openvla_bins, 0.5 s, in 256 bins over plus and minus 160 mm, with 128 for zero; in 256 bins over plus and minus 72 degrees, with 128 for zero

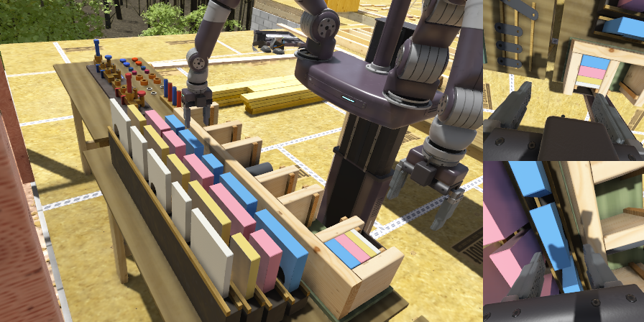R -158 -138 1246, -8 83 55, 90 -18 40, 58. L 356 95 723, -10 83 55, -54 -51 67, 94. Base. Camera 841, 10 -83 -55

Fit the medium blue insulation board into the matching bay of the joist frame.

119 130 133 129 121 124 157 128 128 128 128 128 128 255 128 128 128
